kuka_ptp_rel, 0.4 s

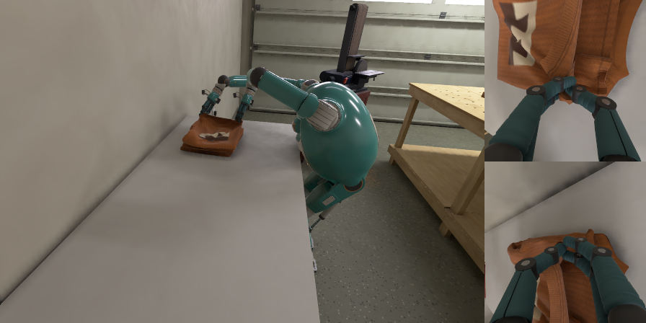R joints 102 60 -62 81 -88 53 -39, 705 -109 112, 45 50 -74, -1 -83 -56, 0, tips 0 -7 146, 12 5 147, -12 2 144. L joints 143 12 -98 74 -81 97 -2, 486 -87 109, 30 41 -86, 7 -91 -41, 0, tips 0 7 144, 12 8 143, -12 -6 147. Torso joints 368. Base. Camera 283 1308 622, 10 -87 -49, -99 -14 4

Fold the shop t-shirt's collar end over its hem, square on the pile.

R: PTP_REL {A1 -3.41, A2 0.72, A3 1.69, A4 -0.41, A5 2.70, A6 -3.07, A7 -3.14}
L: PTP_REL {A1 -0.82, A2 -5.35, A3 -1.92, A4 -6.47, A5 -0.14, A6 3.22, A7 -4.06}
